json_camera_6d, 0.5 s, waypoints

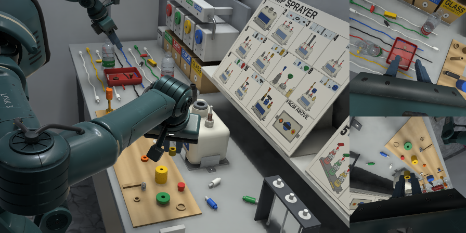R -4 68 877, 1 50 86, -99 -12 8, 16. L -224 -281 1489, 37 64 67, 50 47 -73, 40. Base. Camera 689, 7 -86 -50
{"right": {"position": [-0.004, 0.068, 0.877], "rotation": [-0.148, 0.855, -0.496, -0.989, -0.123, 0.083], "gripper": 0.016}, "left": {"position": [-0.224, -0.281, 1.489], "rotation": [0.782, -0.604, 0.153, 0.504, 0.469, -0.725], "gripper": 0.040}, "base": [0.000, 0.000, 0.000]}

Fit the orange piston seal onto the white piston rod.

{"right": {"position": [-0.004, 0.068, 0.877], "rotation": [-0.148, 0.855, -0.496, -0.989, -0.123, 0.083], "gripper": 0.011}, "left": {"position": [-0.182, -0.231, 1.365], "rotation": [0.859, -0.511, 0.015, 0.314, 0.505, -0.804], "gripper": 0.040}, "base": [0.000, 0.000, 0.000]}
